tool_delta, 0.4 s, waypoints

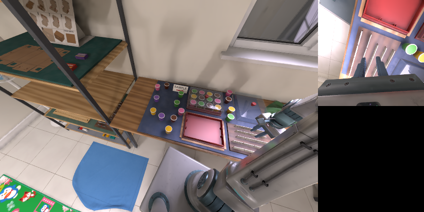R 534 559 227, 0 100 0, -16 0 99, 26. Base. Camera 724, 0 81 59, 100 0 0

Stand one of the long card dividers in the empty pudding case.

R484472586500499549500
